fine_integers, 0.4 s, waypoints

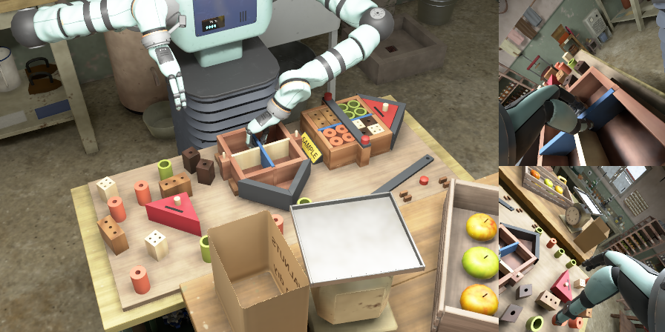R 404 -241 316, 0 0 -100, 100 0 0, 81, tips 13 -10 103, 18 89 104, 3 90 105. L 405 -41 79, -4 -3 -100, -5 100 -3, 4, tips 12 -29 105, 20 -45 106, 4 -46 106. Base. Camera 1480 -457 1107, -68 25 -69, 38 93 -4
40429,-24097,31645,-22194,-22189,21,8060,1260,-1034,10330,1784,8899,10428,338,8963,10528,40537,-4086,7882,694,-31035,422,423,1158,-2892,10511,1981,-4519,10601,450,-4631,10614,0,0,0

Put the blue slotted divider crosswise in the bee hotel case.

40430,-24099,31631,-22202,-22202,16,8060,1258,-1031,10331,1784,8896,10429,337,8961,10529,40537,-4086,7682,696,-31055,435,1193,1147,-2431,10516,1872,-5119,10607,449,-5153,10630,17,-27,5
